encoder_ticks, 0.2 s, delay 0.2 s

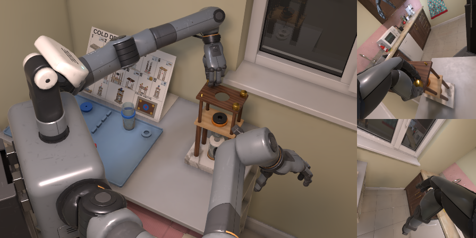R joints 79 94 -65 133 74 -69 64, 542 -223 1337, 0 0 -100, 100 0 0, 96, tips 17 -13 122, 29 106 123, 6 107 125, -18 107 121. L joints 64 45 -33 38 96 -99 -93, 652 353 1160, 1 0 -100, 9 100 0, 17, tips 17 -29 123, 25 -64 125, 6 -61 124, -13 -42 57. Torso joints 869. Base. Camera -14 -780 2315, 30 62 -72, 91 -40 3
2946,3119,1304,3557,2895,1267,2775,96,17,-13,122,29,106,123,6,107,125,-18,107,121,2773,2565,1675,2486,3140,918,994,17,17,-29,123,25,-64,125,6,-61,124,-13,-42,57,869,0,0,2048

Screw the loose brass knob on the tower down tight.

2947,3119,1305,3560,2894,1265,2778,96,17,-13,122,29,106,124,6,107,125,-18,107,121,2635,2656,1731,2724,3151,1057,1266,20,17,-27,123,25,-66,125,6,-63,124,-13,-41,57,869,0,0,2048
